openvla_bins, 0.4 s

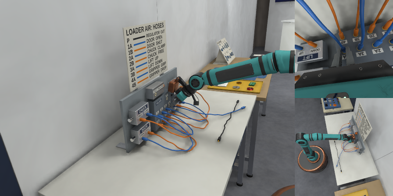R 150 40 1345, -55 58 60, -50 35 -79, 13. Camera 650, -8 -93 -36

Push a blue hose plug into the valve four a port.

126 127 129 128 128 128 1
